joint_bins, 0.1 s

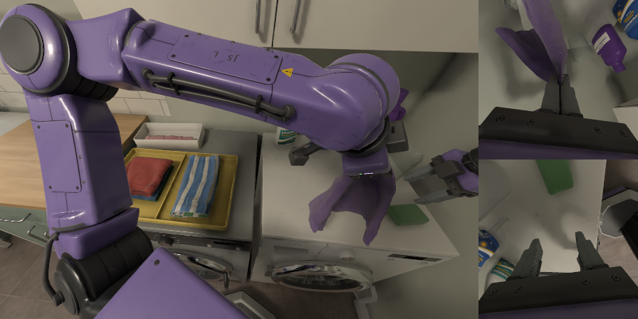R joints 123 39 55 75 -23 -91 -65, 603 -228 179, 6 27 -96, -89 -43 -18, 56. L joints 151 29 72 116 -58 -56 32, 434 -55 342, 58 -46 -67, 81 40 42, 7. Torso joints 706. Base. Head 32 46. Camera 119 43 573, 59 37 -72, 53 -85 0

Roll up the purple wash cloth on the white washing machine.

128 128 128 128 128 128 128 153 131 127 127 133 125 132 135 20 128 128 128 128 128 128
